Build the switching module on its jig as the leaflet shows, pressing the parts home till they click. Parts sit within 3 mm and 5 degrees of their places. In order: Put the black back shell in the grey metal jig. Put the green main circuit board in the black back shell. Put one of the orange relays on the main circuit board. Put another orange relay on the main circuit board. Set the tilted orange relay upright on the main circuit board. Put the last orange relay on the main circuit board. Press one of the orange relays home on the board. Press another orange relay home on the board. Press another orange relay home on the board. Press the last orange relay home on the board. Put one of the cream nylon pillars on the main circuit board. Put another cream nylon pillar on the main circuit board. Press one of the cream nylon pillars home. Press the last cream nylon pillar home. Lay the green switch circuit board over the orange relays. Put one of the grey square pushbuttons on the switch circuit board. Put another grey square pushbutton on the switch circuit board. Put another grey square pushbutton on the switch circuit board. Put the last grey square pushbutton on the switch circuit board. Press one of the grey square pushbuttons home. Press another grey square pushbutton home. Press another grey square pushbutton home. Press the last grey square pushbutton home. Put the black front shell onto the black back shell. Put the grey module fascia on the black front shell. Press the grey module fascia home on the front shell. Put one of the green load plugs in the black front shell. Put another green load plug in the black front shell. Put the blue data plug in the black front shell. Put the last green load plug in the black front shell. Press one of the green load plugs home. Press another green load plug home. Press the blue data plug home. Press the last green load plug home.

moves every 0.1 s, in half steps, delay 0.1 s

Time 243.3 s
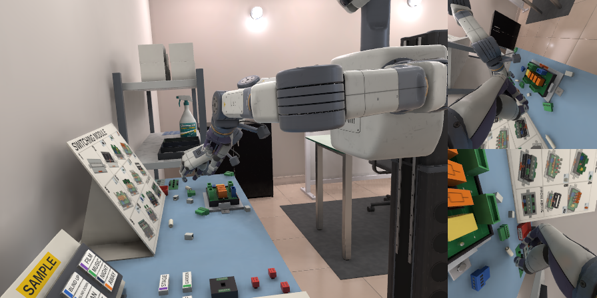C510 R463582534468577555414500449010t515529624i516564625m506544574r490540566l478539559e524507591 L485560474453588500492496400000t513462624i518452625m506456571r490459563l478460556e531510373

L492514461504446504500t501496498
L492518461503448506500
R500500500 L493528466503454506500
L492536474502462504500t501495499i500499500m500500499r500500499l500500499
L495528485500478503500t501495499m500500498r500500498
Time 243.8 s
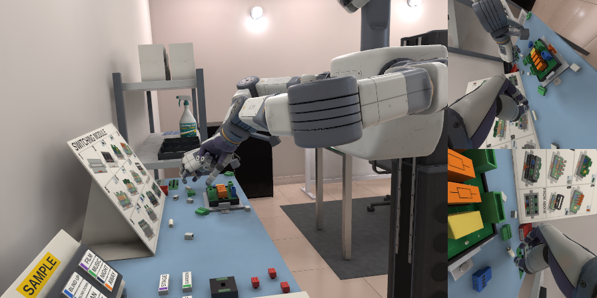C510 R463582534467576555414501448010t515529624i516564625m506544574r490540566l478539559e524507591 L484566464453587483534500406000t513462624i518452625m506456570r490459563l478460556e534517370

hold
hold
L501500501500500500500r500499499
hold
R500502500 Li500498500
R500510500499500501500 Ll501499499
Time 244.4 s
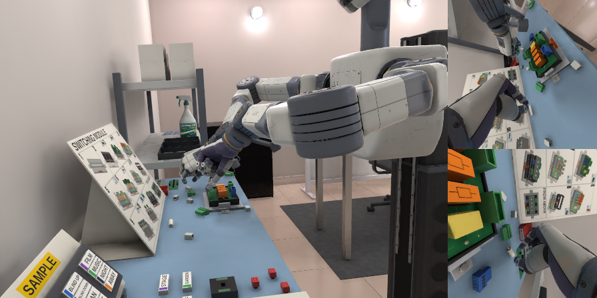C510 R463582534467577555414501449010t515529624i516564625m506544574r490540566l478539559e524507591 L484568463453586481538500407000t513462624i518452625m506456569r490459560l478460555e534518370

R499520501 Lt501496498
R499524501
R500522500
R500522500
R500518500 Lt501496499
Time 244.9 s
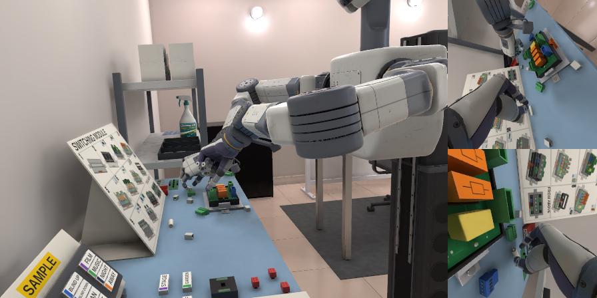C510 R463587534467577555414500449010t515529624i516564625m506544574r490540566l478539559e523511590 L484568463453586481537500407000t513462623i518452625m506456569r490458560l479460555e534518370

R500512500
hold
Ri499501500
hold
Rt500505500i500497500
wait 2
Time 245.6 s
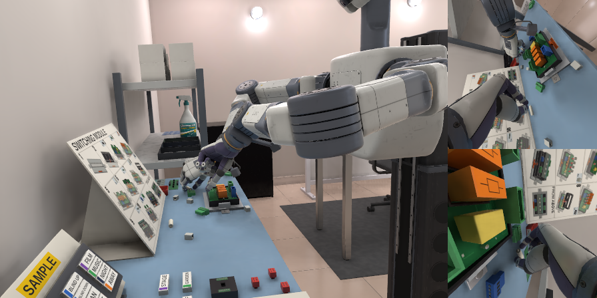C510 R463589534467577555414500449008t514530624i515563625m506544574r490540566l478539559e523511590 L484568463453586481537500407000t513462623i518452625m506456569r490458560l479460555e534518370

Rt500504500i500496500
Rt500504500 Li500497500
Ri500496500
Rt500504500i500495500
Rt500501500i500499500
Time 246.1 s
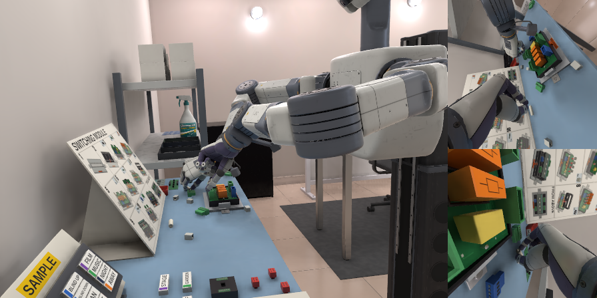C510 R462589534467577555414500449001t515536624i515560626m506544574r490540566l478539559e523511590 L484568463453586481537500407000t513462623i518452625m506456569r490458560l479460555e534518370

Rt501505498i501495498m500500499r500500499l501500499
Rt502509496i502491496m500500497r500500497l501500497
R500498500t501507498i501493498
R504478498493502499500t500503499i500496499m500500497r500500497
R508456497484504497500m500500497r500500497l500500498e518474522
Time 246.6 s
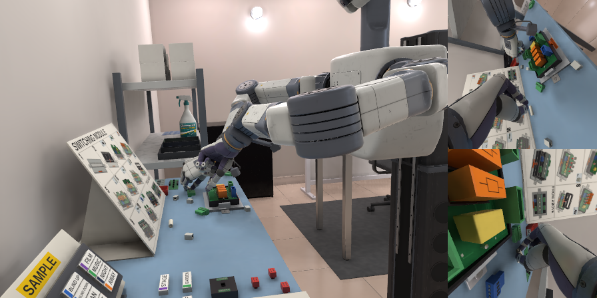C510 R463589534467577555414500449000t515537624i516559625m506544572r490540563l479539557e524511591 L484568463453586481537500407000t513462623i518452625m506456569r490458560l479460555e534518370

R515448492471506490500m500500497l500500498 L500500500
R522450488458508486500m500500497r500501498l500501498
R528458487450510484500
R531462487445512483500
R531468487444512482500t501505499m500500499r500501499
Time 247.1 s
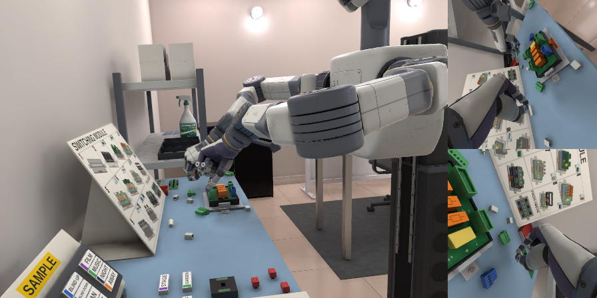C510 R468577531479594528410493456000t515536624i516559625m507544568r490541560l479540554e535506601 L484568463453586481537500407000t513462623i518452625m506456569r490458560l479460555e534518370

R531472487444512482500t501504499
R531476487444512482500
R531480487444512482500
R531482487444512482500
R532486489444512482500
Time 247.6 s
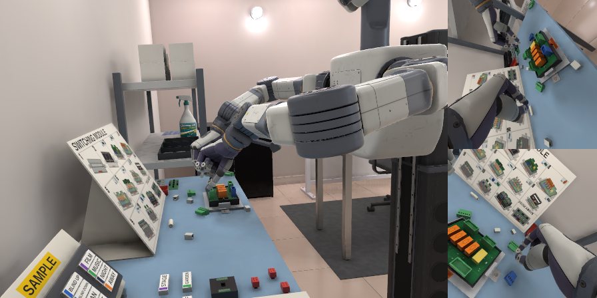C510 R477571525497598480405491471000t515536624i516559625m507544567r490542560l479540554e550508610 L484568463453586481537500407000t513462623i518452625m506456569r490458560l479460555e534518370

R533492487444512482500
R532496486444512482500
R532502486447512481500t500504499
R531510487450510484500
R522528490460508488500
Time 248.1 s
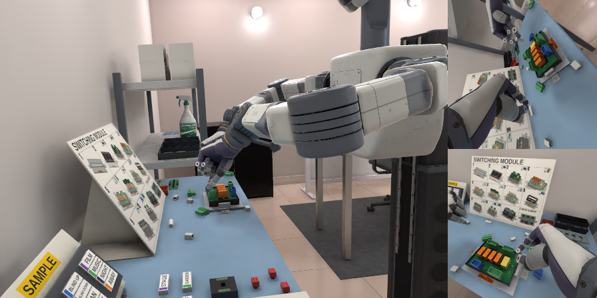C510 R486568520508576436401497485000t515536624i516559625m507544567r490542560l479540554e560511615 L484568463453586481537500407000t513462623i518452625m506456569r490458560l479460555e534518370

R513542495476506491500
R507534495488504495500
hold
R500502500
hold
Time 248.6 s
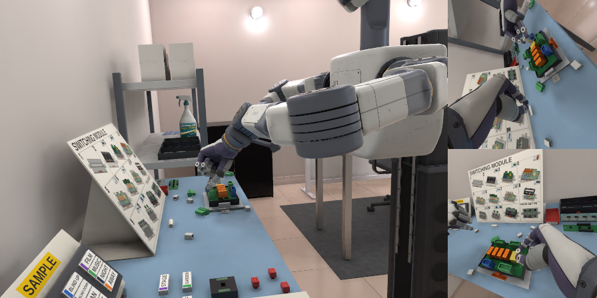C510 R489574519509564424401501489000t515536624i516559625m507544567r490542560l479540554e560512614 L483568463453586481537500407000t513462623i518452625m506456569r490458560l479460555e534518370

hold
R501502499499498501500
R503504497497498503500
R501508499
R503512500
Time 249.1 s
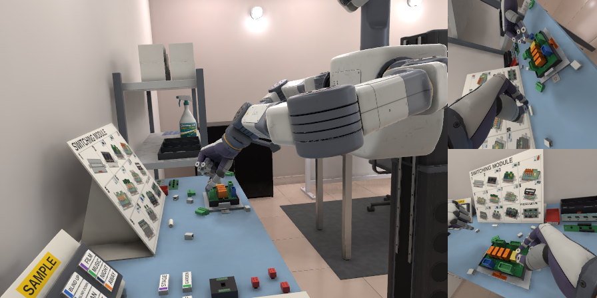C510 R489575518509564423401499488000t515536624i516559625m507544567r490542560l479540554e560512614 L484568463453586481537500407000t513462623i518452625m506456569r490458560l479460555e534518370

R500512500
R500508500
R500506500
R500506500
hold
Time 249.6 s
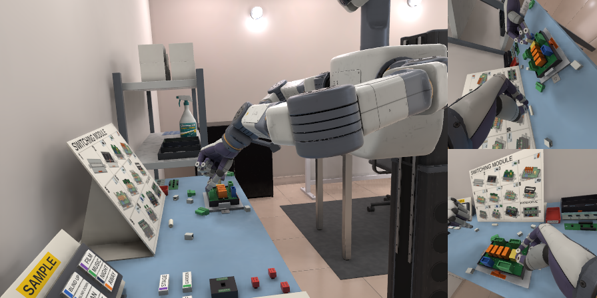C510 R489577518509564423401499488000t515536624i516559625m507544567r490542560l479540554e559513614 L484568463453586481537500407000t513462623i518452625m506456569r490458560l479460555e534518370

hold
hold
R500502500t500502499i500498499
R500504500t499500500i500499500
Rt500498500i500502500
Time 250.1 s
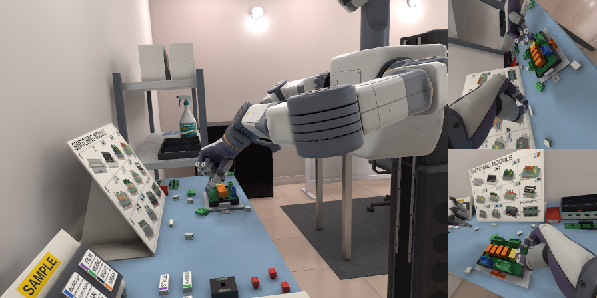C510 R489578518509564423401499488001t515536624i516559625m507544567r490542560l479540554e559513614 L484568463453586481537500407000t513462623i518451625m506456569r490458560l479460555e534518370

Rt500496500i499504500
R500496500t500496500i499505500
R501492501t500496500m500500501r500500501l500500501
R501484501i500502500m500500502r500500502l500500502
R499478499501500501500t501498500l500500503 L501496499501498499500
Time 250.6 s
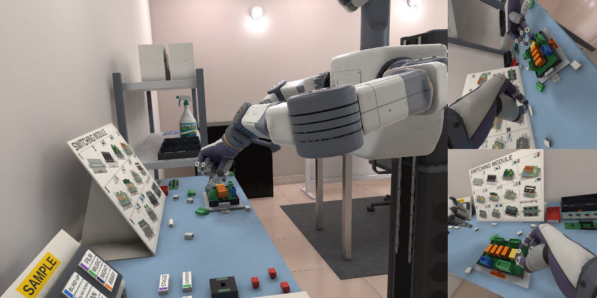C510 R489577518509564423401499488008t514531624i515564626m507544568r490542560l479540555e559513614 L484568463453586481537500407000t513462623i518451625m506456569r490458560l479460555e534518370

R495458490504496504500m500500502r500500502l500500502e500486503 L512482492505492491500
R490440478507490507500m500500502r500500502l500500502e490482499 L523468483511484485500
R479440454516478515500e460480488 L534468477516474479500
R470456432527468521500m499500502r499500502 L540480471517468475500
R459472420531462525500m499500502l500499501 L542490468520466472500
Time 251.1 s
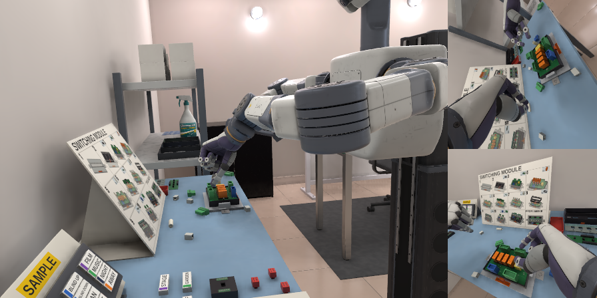C510 R487565512511571430403493477009t515530624i515564625m507544571r490541563l478540558e552509611 L490562460466593484550503414000t513462623i518451625m506456569r490458560l479460555e538516365

R458484419532460527500m500500502r500500502 L544498467521466471500i500498500e532500464
R460492416531458528500m500500502r500499501 L545504468521466471500
R465498417531460528500m500500502r500499501l501500501 L541510470519468474500
R465504417531460528500r500499501l501500501e410472421 L535524473516474477500
R463506418532460527500 L526534480512480481500
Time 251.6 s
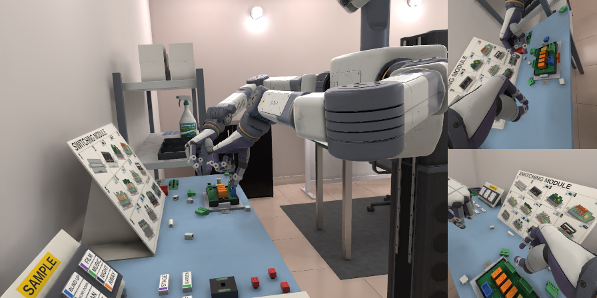C510 R477563491511590458422482440009t515530624i515564625m506544574r490541565l478539559e527503594 L502563452493600496574502433000t513462623i518452625m506456569r490458560l479460555e547518357

R462512417532460527500 L515526489508488488500
R462518417531460528500 L506510497
R463524418531460528500
R466528421531462528500e444494392
R469538421531462528500e454494393
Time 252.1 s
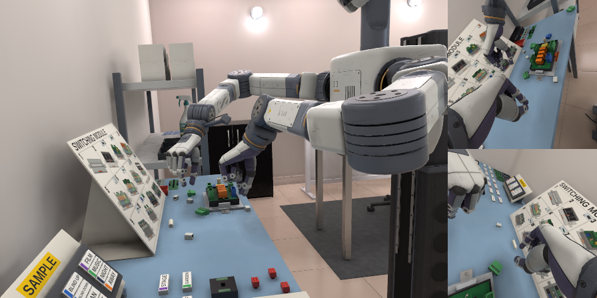C510 R467568471498599488453488412009t515530624i515564625m506544574r490540566l479539560e509500568 L505568451500600500579500439000t513462623i518452625m506456569r490458560l479460555e549520356

R469546424530464527500
R476556443522472520500
R483556463515482513500 Lt501497499
R491538483507490507500
R497514494
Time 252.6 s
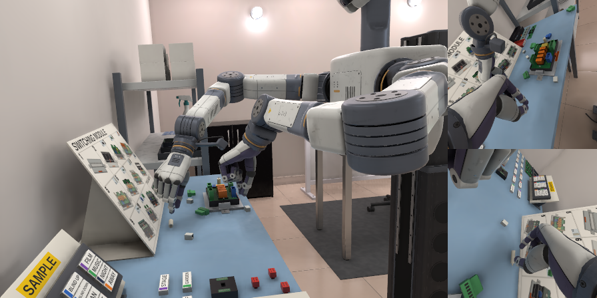C510 R461581456480598505478501402009t515530624i515564625m506544574r490540566l479539560e503505548 L505568450500600500579500438000t513462623i518452625m506456569r490458560l479460555e549520356

hold
hold
R500510500499502501500
R499520501
R500526500497502500500
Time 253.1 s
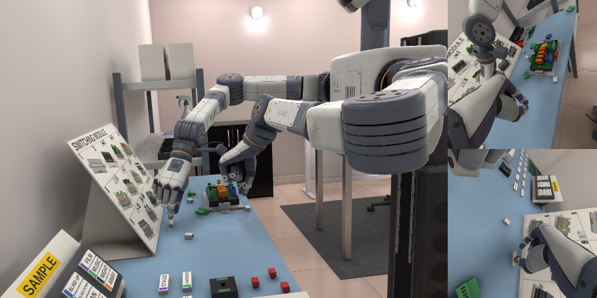C510 R460583456479598505478500402009t515530624i515564625m506544574r490540566l479539560e503506548 L505568451500600500579500438000t513462623i519452625m506456569r490458560l479460555e549520356

R500524500
R500520500e498506493
R500516503
R500510506
R502504513
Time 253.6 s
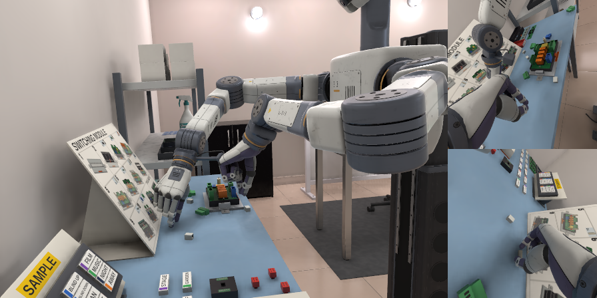C510 R460588456479598504478499403009t515530624i515564625m506544574r490540566l479539560e503508548 L505568450500600500579500438000t513462623i519452625m506456569r490458560l479460555e549520356

R502500515
R501500517
R499500516
R499500516
R501500514
